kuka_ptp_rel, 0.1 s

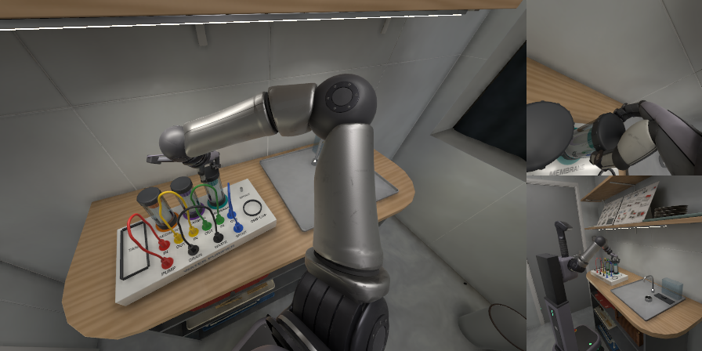R joints 148 34 35 108 -85 -75 107, 505 -196 1033, -1 2 -100, 60 -80 -2, 54, tips 13 6 104, 21 73 105, 6 73 106, -9 35 48. Torso joints 735. Base. Head -43 45. Camera 111 -55 1411, 52 -48 -70, -68 -74 0

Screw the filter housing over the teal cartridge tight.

PTP_REL {A1 0.84, A2 1.63, A3 -0.03, A4 1.82, A5 -1.93, A6 1.92, A7 -2.95}
GRIP(59.4)
SET_thumb({thumb_x 0.1, thumb_y -1.9, thumb_z -0.1})
SET_index({index_x 0.0, index_y 1.5, index_z 0.0})
SET_middle({middle_x 0.0, middle_y 1.9, middle_z 0.0})
